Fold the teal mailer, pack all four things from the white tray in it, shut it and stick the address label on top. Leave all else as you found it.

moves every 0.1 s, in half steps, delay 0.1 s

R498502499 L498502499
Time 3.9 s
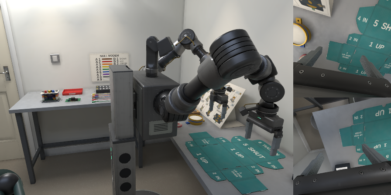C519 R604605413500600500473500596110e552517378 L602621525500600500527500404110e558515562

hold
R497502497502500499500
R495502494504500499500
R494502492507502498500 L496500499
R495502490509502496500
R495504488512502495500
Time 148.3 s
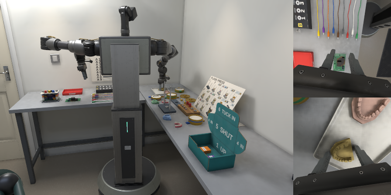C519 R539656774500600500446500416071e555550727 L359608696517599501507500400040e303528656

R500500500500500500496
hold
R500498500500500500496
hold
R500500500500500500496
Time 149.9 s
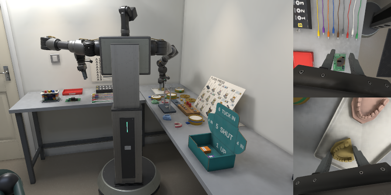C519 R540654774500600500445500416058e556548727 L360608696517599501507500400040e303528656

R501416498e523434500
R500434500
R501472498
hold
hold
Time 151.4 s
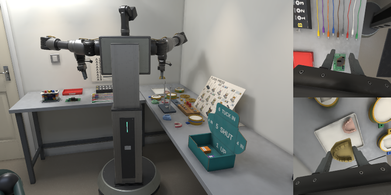C519 R536616754501600501513501401058e576518717 L359608696517599501507500400040e303527657

R489416437498434501500
R490418435498436499500
R490418435500436500500e519440464
R490424441498440499500e512438466
R495450461498460499500e505456476
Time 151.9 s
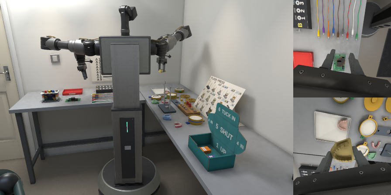C519 R534596738500600501563500423058e581503708 L360608696517599501507500400040e303527657

hold
hold
hold
hold
R501498498
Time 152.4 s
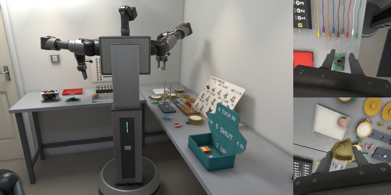C519 R533593737500600500569500427058e581501707 L360608696517599501507500400040e303527657

hold
R499496496
hold
hold
hold
B500500498
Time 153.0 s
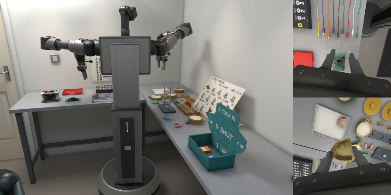C519 R533593736500600500569500427058e582501707 L360608696517599501507500400040e303527657

B498500493
B496500486
B494500478
L502498499 B493500470
R502500499 B491500462
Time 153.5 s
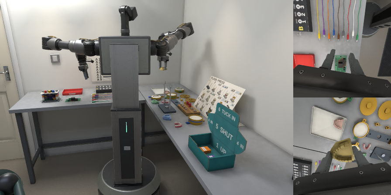C519 R539593731500600500565500424058e587501697 L363608699517598500502500400040e306527664

R502500499 B489500456
L502500501 B487501451
B486501444
R501498496 B484501438
B483501434
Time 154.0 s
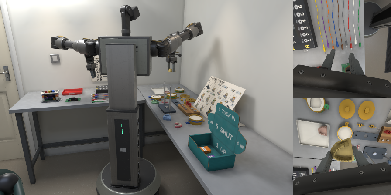C519 R559593707500600500550500413058e600501663 L381608709517598497484500401040e318527686

B482501429
R501498498 B481501425
B480502422
L500498500 B480502419
B480502418
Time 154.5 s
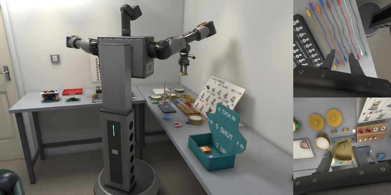C519 R578593671500600500527500404058e607501622 L406608717516599493460500408040e337527708

B479502417
L500500500 B478502417
B478502416
R499498498 B479502417
L499500498 B480502419
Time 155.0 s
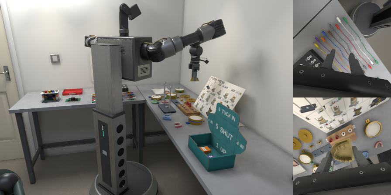C519 R588593615500600500493500400058e597501554 L442608717512599488431500427040e378527733

B480502421
R499500502 B481502424
B482502429
L498500501 B483502432
B484502437
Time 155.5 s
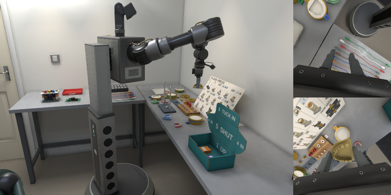C519 R582593568500600500465500406058e574501508 L471608707509599485413500450040e414527741

B486501442
B487501448
B489501454
B490501459
R499498504 L498500501 B492501466
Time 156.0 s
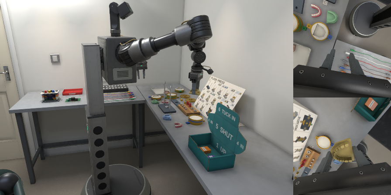C519 R570593537500600500447500415058e551501482 L488608696505599484405500468040e438527741

B494501474
R501500502 B496501482
R501500502 B497501489
R501500502 L499502502
hold
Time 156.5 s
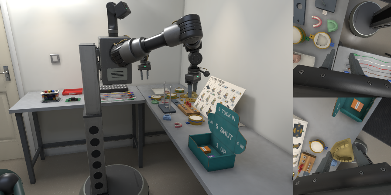C519 R564593527500600500441500419058e543501475 L494608691504599483403500475040e444527740

hold
hold
R496520455500512500500 B500500500
R493540410500526500500
R488552384500532500500
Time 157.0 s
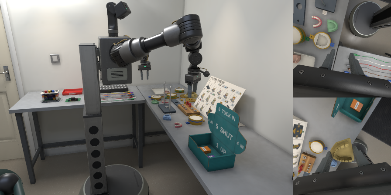C519 R564594525500600500439500421058e543502473 L493608692504598483403500475040e444527740

R488552382500532500500
R489552387500532500500e442546419
R490550391500532500500e438544426
R490548391498532499500
R489550388498532499500e433560435
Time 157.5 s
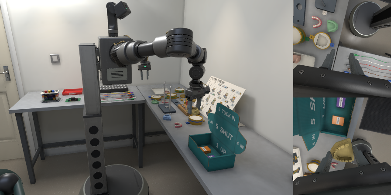C519 R561609494499600501418500443058e525517447 L493608691504599483403500475040e444528740

R489550387498532499500
R490552385500532500500
R491550389500530500500
R491548395499530498500
R493530431499520498500
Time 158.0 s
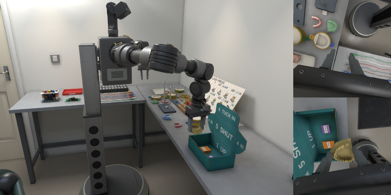C519 R558622465499600501405500468058e510530435 L493608691504599483403500475040e444528740

hold
hold
hold
hold
R500500500
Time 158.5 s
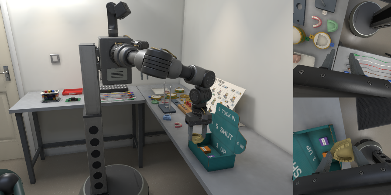C519 R557624460500600500403500474058e508531434 L493608692504599483403500475040e444528740

R503502505
R524516540e545500524
R549532581499500502500e586504548
R564544608
R565546606
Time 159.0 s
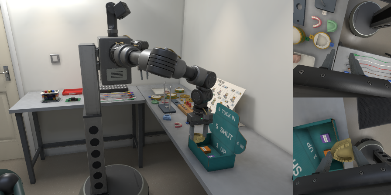C519 R563629469499600500403499474058e522532443 L493608691505599484403500475040e444528740

R558546573
R547552532
R527572506
R509588498
R501572496
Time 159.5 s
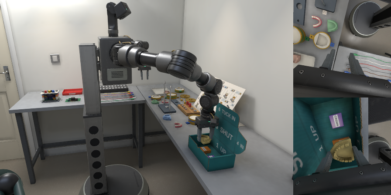C519 R575644482499600500403499474058e536539455 L493608691504599483403500475040e444528740

R499544498
R500516500
R498502499498500499510
R499500498500500500508
R499500498500500500500
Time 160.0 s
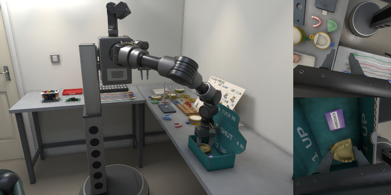C519 R575652482500600500403499474058e537542457 L493608692504599483403500475040e444528740

hold
hold
hold
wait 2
R502502501
hold
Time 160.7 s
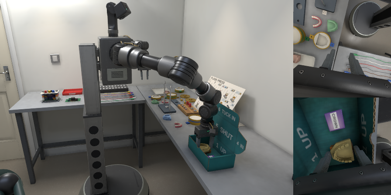C519 R575652482500600500403500474066e536542456 L493608691504599483403500475040e444528740

R502500501
hold
hold
R500456500e493470490
R498414499
R494400498
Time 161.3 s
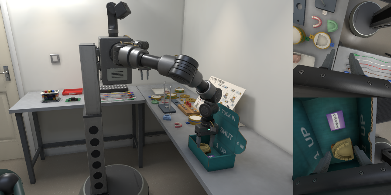C519 R575644482500600500403500474066e535538454 L494608691504599483403500475040e444527740

R482416499
R462442508500498500500
R446464515500494500500
R434476520499494502500
R433476524499494502500
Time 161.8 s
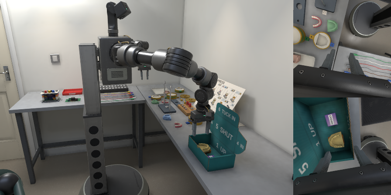C519 R565630484500600500404500471066e527532447 L493608691504599483403500475040e444527740

R432474541500490500500
R435474558500486500500e501486502 Le500502500
R436476571502486501500e516486515
R442476573501486502500e528484525
R471472577499486502500
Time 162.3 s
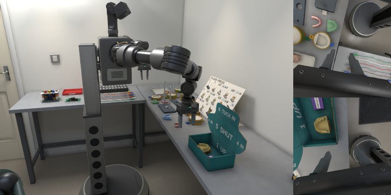C519 R549624498500600500408500461066e528529448 L493608691504599483403500475040e444528740

R508468586499484502500
R530466590499484502500
R535468589502486501500
R540474576502490501500
R547480560500492500500
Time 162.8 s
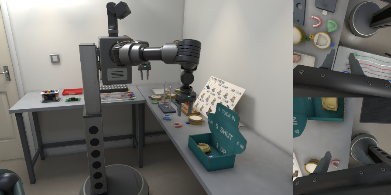C519 R553617518500600500413500451066e541524462 L494608692504599483403500475040e444527740

R551484546500492500500
R550486542e526482547
R533492528500496500500
hold
hold
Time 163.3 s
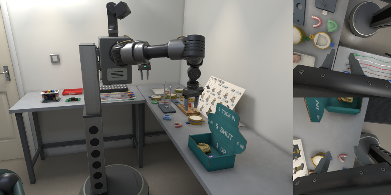C519 R564613528499600499415499447066e549520475 L493608692504599483403500475040e444527740

hold
hold
hold
hold
B501500504
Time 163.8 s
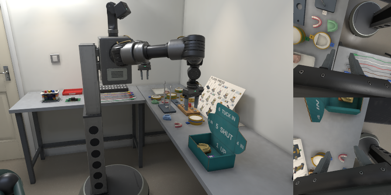C519 R564613528500600499415499447066e549520475 L493608691504599483403500475040e444527740

B503500511
B505500519
B507500527
R501500502 B509500534
B511500541
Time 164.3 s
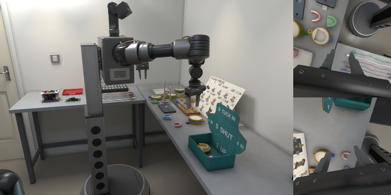C519 R570613539500600499420499440066e559520485 L487608697506599484405500467040e434527741

R501498502 L498500501 B513501548
L498500501 B514501554
B516501560
R499500502 B517501563
R499500502 B519501569
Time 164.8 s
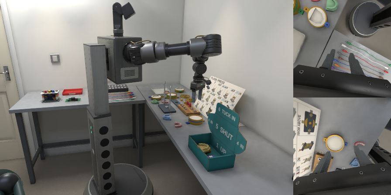C519 R583613572500600499434499425066e584520517 L468608708509599485414500448040e408528741

B520501574
R499500502 L498500501 B520502578
B521502580
B522502582
B522502582
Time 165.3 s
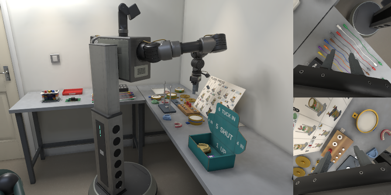C519 R589613620500600499459499409066e605520568 L439608717513599489433500426040e372528730

R500500500 B522502584
B522502583
B522502583
B522502582
B521502579
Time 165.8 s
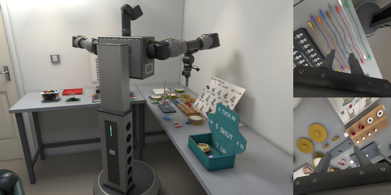C519 R579613671500600499489499401066e611520627 L407608717516599493459500409040e338528709

B520502575
B519502571
B518502568
B516502563
B515502558
